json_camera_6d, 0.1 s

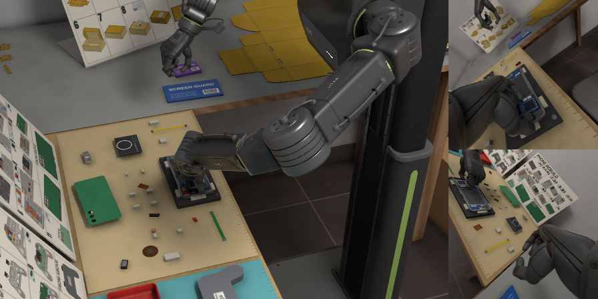R -120 -193 1814, 0 79 61, -78 39 -50, 7, tips 15 25 91, 15 54 91, 6 36 62, -8 34 55, -18 33 50. L -62 83 1631, 12 77 62, 33 56 -76, 16, tips 14 -19 91, 14 -59 92, 5 -37 56, -8 -35 50, -18 -34 45. Base. Camera 1084, 0 -79 -61
{"right": {"position": [-0.120, -0.193, 1.814], "rotation": [0.632, 0.471, -0.616, -0.775, 0.387, -0.499], "gripper": 0.007, "thumb": [0.015, 0.025, 0.091], "index": [0.015, 0.054, 0.091], "middle": [0.006, 0.036, 0.062], "ring": [-0.008, 0.034, 0.055], "little": [-0.018, 0.033, 0.050]}, "left": {"position": [-0.062, 0.083, 1.631], "rotation": [0.935, -0.296, 0.192, 0.334, 0.560, -0.758], "gripper": 0.016, "thumb": [0.014, -0.019, 0.091], "index": [0.014, -0.059, 0.092], "middle": [0.005, -0.037, 0.056], "ring": [-0.008, -0.035, 0.050], "little": [-0.018, -0.034, 0.045]}, "base": [0.000, 0.000, 0.000]}

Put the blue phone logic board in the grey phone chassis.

{"right": {"position": [-0.120, -0.194, 1.814], "rotation": [0.632, 0.470, -0.616, -0.775, 0.387, -0.499], "gripper": 0.007, "thumb": [0.015, 0.025, 0.091], "index": [0.015, 0.054, 0.091], "middle": [0.006, 0.036, 0.062], "ring": [-0.008, 0.033, 0.055], "little": [-0.018, 0.032, 0.049]}, "left": {"position": [-0.060, 0.082, 1.633], "rotation": [0.935, -0.299, 0.191, 0.334, 0.559, -0.758], "gripper": 0.001, "thumb": [0.014, -0.022, 0.089], "index": [0.015, -0.055, 0.091], "middle": [0.005, -0.037, 0.057], "ring": [-0.008, -0.035, 0.050], "little": [-0.018, -0.034, 0.045]}, "base": [0.000, 0.000, 0.000]}
